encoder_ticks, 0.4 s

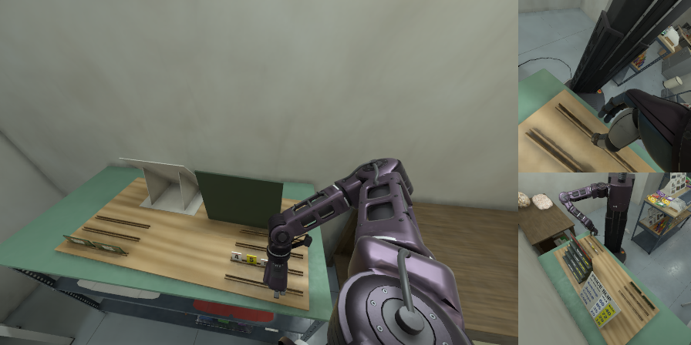R joints 82 71 -124 130 84 -56 -80, 248 -227 96, 16 -19 -97, -68 69 -25, 25, tips 12 20 104, 20 58 106, 5 58 105, -9 34 55, -18 33 50. Torso joints 792. Base. Camera 118 -55 685, 63 -46 -63, -59 -81 0
2978,2857,642,3528,3006,1410,1138,25,12,20,104,20,58,106,5,58,105,-9,34,55,-18,33,50,792,0,0,2048

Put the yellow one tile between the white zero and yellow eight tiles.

2911,2700,675,3403,3062,1424,1229,25,13,20,104,20,58,106,5,58,105,-9,34,55,-18,33,49,792,0,0,2048
